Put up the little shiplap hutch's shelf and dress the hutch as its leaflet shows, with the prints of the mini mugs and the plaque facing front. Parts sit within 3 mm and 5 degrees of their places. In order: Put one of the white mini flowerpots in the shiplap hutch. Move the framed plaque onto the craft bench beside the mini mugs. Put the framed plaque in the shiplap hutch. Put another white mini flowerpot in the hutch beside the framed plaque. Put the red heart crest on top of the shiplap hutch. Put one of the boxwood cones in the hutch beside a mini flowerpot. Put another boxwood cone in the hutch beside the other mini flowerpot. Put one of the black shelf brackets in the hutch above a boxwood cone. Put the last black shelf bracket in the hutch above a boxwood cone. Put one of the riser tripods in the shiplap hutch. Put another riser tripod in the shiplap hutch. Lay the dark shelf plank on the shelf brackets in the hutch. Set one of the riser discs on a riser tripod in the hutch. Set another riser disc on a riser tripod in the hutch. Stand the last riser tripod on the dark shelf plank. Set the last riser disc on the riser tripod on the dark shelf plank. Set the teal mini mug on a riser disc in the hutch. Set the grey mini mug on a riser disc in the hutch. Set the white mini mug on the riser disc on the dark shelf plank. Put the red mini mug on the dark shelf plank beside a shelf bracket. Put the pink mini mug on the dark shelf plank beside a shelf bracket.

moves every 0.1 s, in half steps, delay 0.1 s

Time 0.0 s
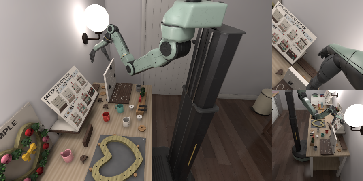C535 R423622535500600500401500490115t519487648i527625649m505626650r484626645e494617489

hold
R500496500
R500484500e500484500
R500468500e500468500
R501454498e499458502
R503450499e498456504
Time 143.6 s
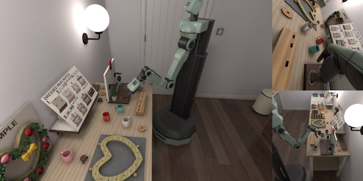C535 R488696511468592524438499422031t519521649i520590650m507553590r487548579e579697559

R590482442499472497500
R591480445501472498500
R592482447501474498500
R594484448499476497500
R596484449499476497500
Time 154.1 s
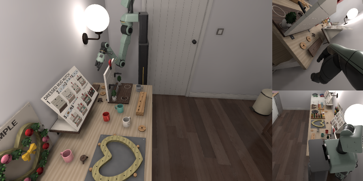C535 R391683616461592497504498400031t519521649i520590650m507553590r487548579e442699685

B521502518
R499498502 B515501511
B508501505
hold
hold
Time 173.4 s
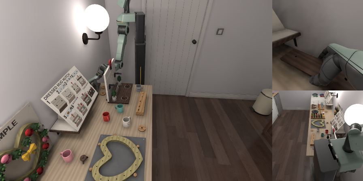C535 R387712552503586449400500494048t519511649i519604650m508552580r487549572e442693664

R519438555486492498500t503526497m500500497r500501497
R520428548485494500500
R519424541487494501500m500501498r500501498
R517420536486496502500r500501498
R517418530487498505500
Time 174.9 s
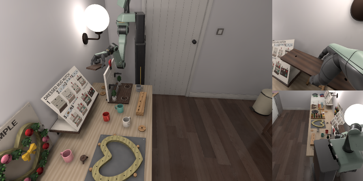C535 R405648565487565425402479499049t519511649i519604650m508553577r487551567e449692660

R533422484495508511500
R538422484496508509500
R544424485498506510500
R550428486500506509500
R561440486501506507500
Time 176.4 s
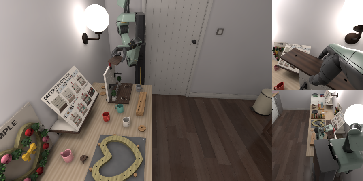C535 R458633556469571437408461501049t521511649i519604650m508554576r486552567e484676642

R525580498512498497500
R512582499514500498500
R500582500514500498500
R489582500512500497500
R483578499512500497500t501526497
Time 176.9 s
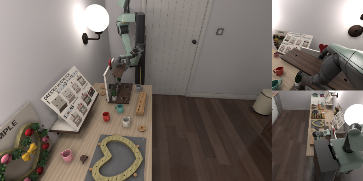C535 R460654556471579446407463496049t521511649i519604650m508554576r486552567e482682648

R481564498511500496500
R483550499508502497500
R488534501505502498500
R493522501
R497510501
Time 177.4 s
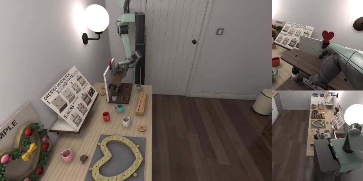C535 R456669556472583452406465495049t521511649i519604650m508554576r486552567e477686653

hold
hold
hold
R493506501502500501500
R486514502503500503500
R488516503
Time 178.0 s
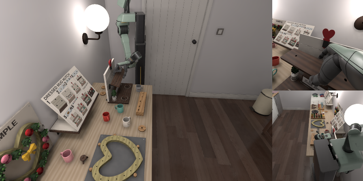C535 R454672556471584453407464494049t521511649i519604650m508554576r486552567e476687654

R495516502
R499514502
R499510502
hold
R500500500t500526497
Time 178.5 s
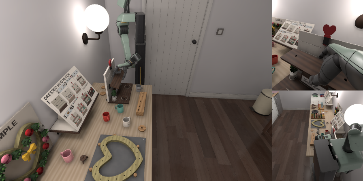C535 R454675556471583453407464494049t520511649i519604650m508554576r486552567e475689656

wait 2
Rt500520499i502480499
Rt500507500i500493500
Rt501500500i500501500
R497500501500502500500t501500500
R496500500498504499500
R498496499499502508500t500501500
R502494501499500517500t500499500i500501500
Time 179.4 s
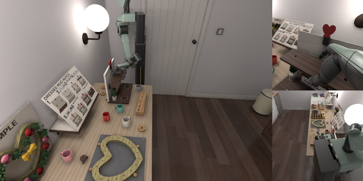C535 R453675556470583453407464496053t521508649i519606650m508554576r486552567e475688656

R508492501498500523500i500502500
R511492500500500524500t499500500i500501500m500498514r500497512
R509496500501498518500t499503500
R506500501500498511500t499509500i501492500m500499509r500498508
R504502502499500506500t500517499i501484500m500501498r500500499
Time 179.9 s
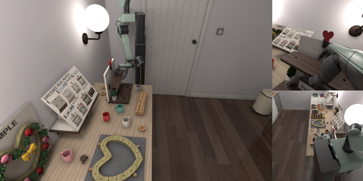C535 R455673556455576453415447495052t520508649i519607650m508552588r487549578e477689658

R504500502498500504500t500517499i501484500m500500496
R504500502498500504500t501519498i501484499m500500496r500500497
R504502502498500504500t500497500i500499499m500500505r500500504
R504502500500500504500t499491501i499506500
R503502499500500504500t499487501
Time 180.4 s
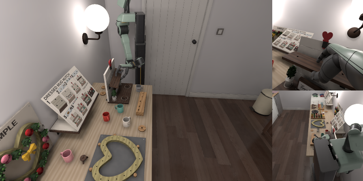C535 R456674556452573452418443496027t520524648i520589650m508552586r487549577e478690659

Rt499495500
R502500501
Rt500501500
hold
R496500500501500498500
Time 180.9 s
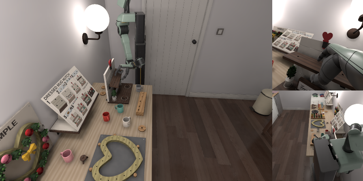C535 R456674556451573452419442496039t519516649i519595650m508552590r487549580e478690659

R478496499499500487500
R465492500498500475500t500501500
R471492502497500481500
R484496502
R495498502t500501500
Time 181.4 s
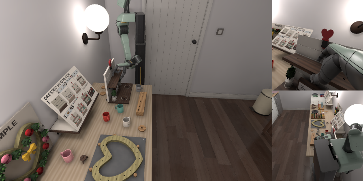C535 R451673556460578451412453496040t519515649i519596650m508552590r487549580e475690658

R499498502500500500500
hold
Rt500503500
hold
R507494499
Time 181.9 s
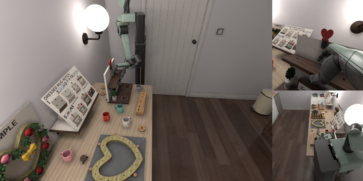C535 R451673556461578451412453496040t520515649i519596650m508552590r487549580e475690658

R514484498t500503500
R520470500498498504500
R523458502499494508500t499500500
R524440500497492512500t500499500
R520424500495490515500
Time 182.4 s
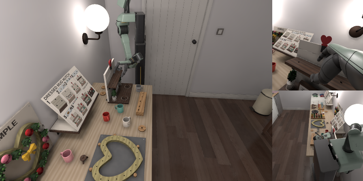C535 R455665556459576449414449494037t519518649i519596650m508552590r487549580e478688656

R511414500495488515500
R502414501495488515500
R495422502495490515500
R488432503496492514500
R486448502497494512500
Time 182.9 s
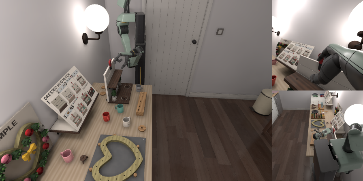C535 R456640556454567442424436487038t520517649i519596650m508552590r487549580e481685652

R488464501499496508500
R494482499
R498494499497500501500
R500500500
hold
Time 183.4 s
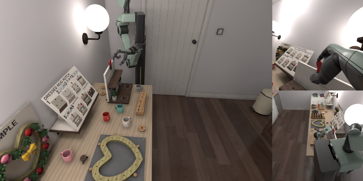C535 R454635556452564440427433487038t520517649i519596650m508552590r487549580e481684651

hold
Rt500497501i501505501m499500505
Rt500488501i504512501m498506526
Rt500481501i506522500m498533551
Rt500478499i509523498m499563552
Rt500482498i505513499m502560533
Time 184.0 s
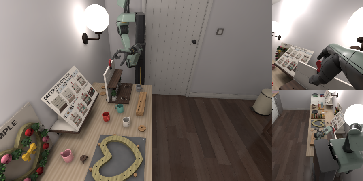C535 R454635556452564440427433487058t520506650i523608651m506558617r487549580e480684651

Rt500489497i505506499m502544510
Ri503504499m502520500
Rm500509500
R497498501t500503501i501498500m500497500
R491486500501498503500t500506501i500492501m500491500
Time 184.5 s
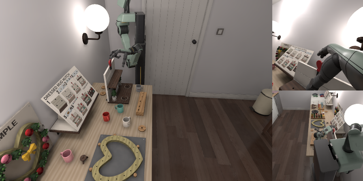C535 R454635556452564440427433487115t520488647i531625649m508625650r487549580e480684651

R480472500501496503500t500509501i500489501m500488500
R461452498501492503500t500511501i500489500m500489500
R446434498502490505500t500511500i500490500m500489500
R433426498501488507500t500511500i500490500m500489500
R425428497501486507500t500511500i500496500m500495500
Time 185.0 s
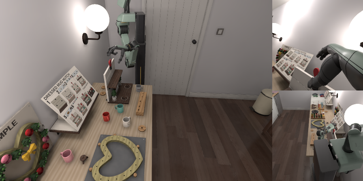C535 R446625556453564438430431482090t520500649i531610650m508610650r487549580e477681646

R412442495502484510500t500504500i500496500m500495500
R406464495504480511500t500504500i500496500
R414506492505478509500t500504500i500497500m500496500r500500499
R427546491507476508500t500499500i500500499m500499500r500499500
R447580491508476506500t500501500i500499500m500499500
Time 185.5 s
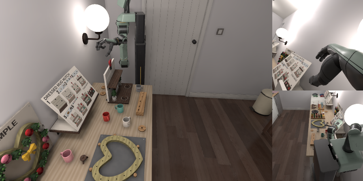C535 R423613554459563434440427468072t520511649i531602650m508601650r487549580e460679640

R463598494509476504500m500501500
R473606497511476500500t500501500
R472606498515476496500
R468596499519476493500
R466584498521474492500
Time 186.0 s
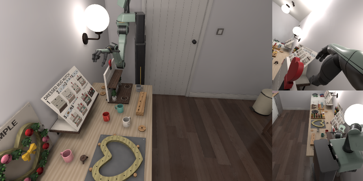C535 R412642552475571434452432444071t520511649i531601650m508601650r487548580e446692660

R466570498521474492500
R466560498523476493500
R470556498524476496500
R477556498524476496500
R484560497523476497500
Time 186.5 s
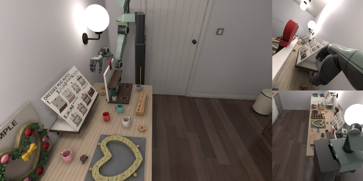C535 R404661552494585448465449421071t520511649i531601650m508601650r487548580e436690661

R491564496525476498500
R498572495527478499500
R505578494526478501500
R513586495527478503500
R518590495526480505500
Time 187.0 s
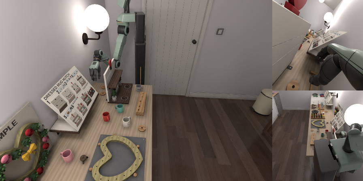C535 R403679551504595468483469407071t520511649i531601650m508601650r487548580e432688659

R523594493525480507500
R527596495524480506500
R525586494522482505500
R520570496517486506500
R514548498511490505500
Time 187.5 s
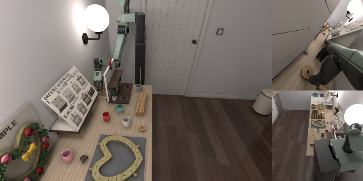C535 R409705551502600492503492400071t520511649i531601650m508602650r487548580e434687656

R509530500507494503500
R503514499
hold
hold
hold
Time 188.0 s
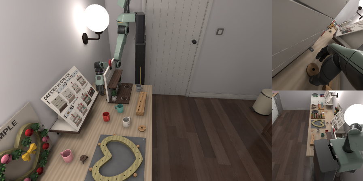C535 R411713550500600499508499400071t520511649i531601650m508602650r487548580e435687655

R499510502
R498520504
R498524504500498500500
R499522502
R500520500
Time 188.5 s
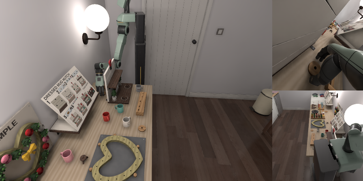C535 R411718551500600499509499400071t520511649i531601650m508602650r487548580e435688656

R500514500
R500510500
hold
Rt500503500i500497500m500497500
Rt500505500i500495500m500495500
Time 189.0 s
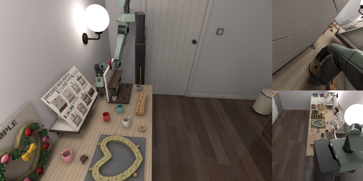C535 R411719551500600499509499400072t520510649i531601650m508601650r487548580e435688656

R501510503498500499500m500495500
Ri500495500m500495500
Rt500505500i500495500m500495500
Rt500505500i500495500m500495500
Ri500495500m500495500
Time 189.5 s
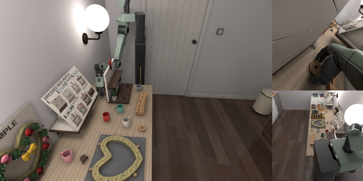C535 R411719551500600499509499400063t519512649i531593650m508593650r487548580e435688656

Ri500494500m500495500
Rt500506500i500494500m500495500
Ri500494500m500495500
Ri500494500m500495500
Rt500507500i500494500m500495500
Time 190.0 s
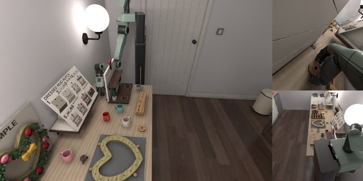C535 R411719551500600499509499400055t519512649i531586651m508586650r487548580e435688656

R500510500t500502500i500493500m500498500
Rt500504500i500497499
Rt500507500m500499499r500501498
Rr500500497
Rt501508500i499497500m500498500r500500496
Rm500498500r500500496
hold
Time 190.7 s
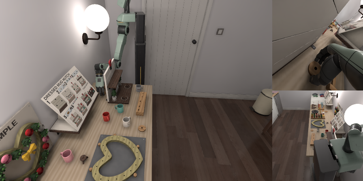C535 R411719551500600499509499400053t519512649i531585650m508585650r487548576e435688656

hold
R500502500
R499492502500502500500m500498499r500501499
R493480506500506500500
R486466516498512499500
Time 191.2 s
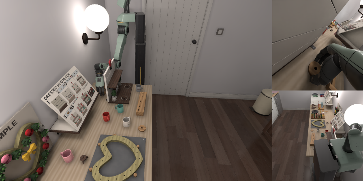C535 R410717551500600499507499400053t519513649i531585651m508585650r487549574e435688656

R473460540498516499500
R463458562500518500500
R461460577502518501500
R465462587502516501500
R475464594502516501500
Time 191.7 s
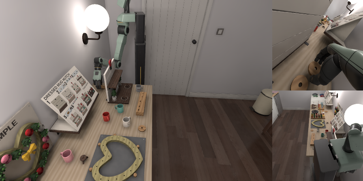C535 R402706566500600498492498400053t519513649i531585651m508585650r487550573e435691663

R487466597503516499500
R499470598503514499500
R510474599503516499500
R523478598503516499500
R536482595503516499500
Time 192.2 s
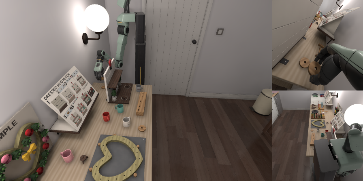C535 R401698593500600497477497403053t519513649i531585651m508585650r487550573e438698678

R546488587503516499500
R553494577504518500500
R548504559504516500500
R535512538503514499500t499507500i500496499
R521514521503510499500
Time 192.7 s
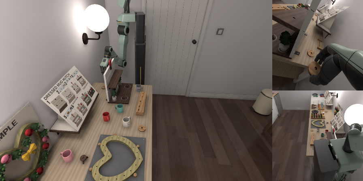C535 R414696615499600498460498408053t519513649i531585651m508585650r487550573e451703696

R511514509503508499500
R505510502
hold
hold
hold
Rt502507499 B498500497
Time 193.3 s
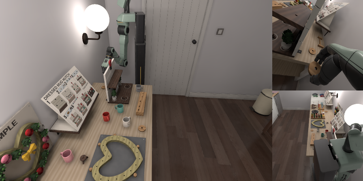C535 R416698616499600499457499410053t518513649i531585650m508585650r487550573e453704698

B492500490
B483500479
R503498503 B474501467
B467501457
B462502451
